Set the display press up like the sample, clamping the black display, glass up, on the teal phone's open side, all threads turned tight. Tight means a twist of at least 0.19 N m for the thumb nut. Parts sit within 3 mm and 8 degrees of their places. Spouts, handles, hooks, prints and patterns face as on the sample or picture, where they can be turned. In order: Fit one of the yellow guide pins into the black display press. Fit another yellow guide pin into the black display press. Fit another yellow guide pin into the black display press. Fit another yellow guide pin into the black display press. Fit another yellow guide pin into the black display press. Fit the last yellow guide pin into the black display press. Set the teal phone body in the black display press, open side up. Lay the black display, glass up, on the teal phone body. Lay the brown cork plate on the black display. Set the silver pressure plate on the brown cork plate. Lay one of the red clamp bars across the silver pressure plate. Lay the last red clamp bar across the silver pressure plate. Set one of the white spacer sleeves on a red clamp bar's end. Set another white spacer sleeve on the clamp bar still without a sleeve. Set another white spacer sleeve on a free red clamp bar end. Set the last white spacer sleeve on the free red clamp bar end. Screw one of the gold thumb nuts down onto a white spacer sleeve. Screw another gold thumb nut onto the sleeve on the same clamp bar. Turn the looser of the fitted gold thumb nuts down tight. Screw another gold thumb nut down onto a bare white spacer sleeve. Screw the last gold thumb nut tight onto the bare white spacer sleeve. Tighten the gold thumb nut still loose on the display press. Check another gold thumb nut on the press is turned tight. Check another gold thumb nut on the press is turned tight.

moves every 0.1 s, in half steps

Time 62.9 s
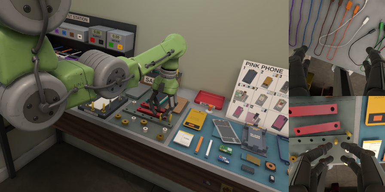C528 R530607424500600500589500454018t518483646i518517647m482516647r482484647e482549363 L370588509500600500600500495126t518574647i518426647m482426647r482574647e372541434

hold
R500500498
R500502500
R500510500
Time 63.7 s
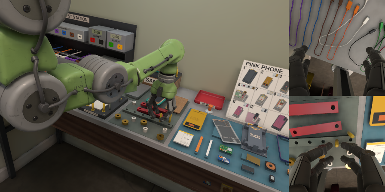C528 R529612424500600500589500454018t518483646i518517647m482516647r482484647e481552363 L370588509500600500600500495126t518574647i518426647m482426647r482574647e372541434

R500510498
hold
R500500498
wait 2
R501500496t500504500i500495500m500494500r500506500
hold
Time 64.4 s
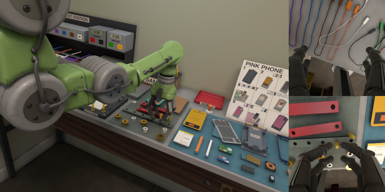C528 R529613424500600500589500454016t518484646i518516647m482516647r482484647e481552363 L370588509500600500600500495126t518574647i518426647m482426647r482574647e372541434

Rt500504500i500495500
R499500496t500504500i500495500m500494500r500506500
Rt500504500i500495500m500494500r500506500
R500496498t500504500i500495500m500494500r500506500
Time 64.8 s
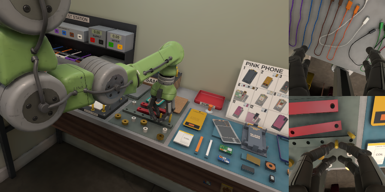C528 R529613424500600500589500454006t518489647i518511647m482508647r482492647e481553363 L370588509500600500600500495126t518574647i518426647m482426647r482574647e372541434

R500484498t500502499i500496498m500497498r500503498
R500466498t500505497i500491495m500493495r500507495
R496436499t500508496i500486493m500488493r500512493
R486414501t500509496
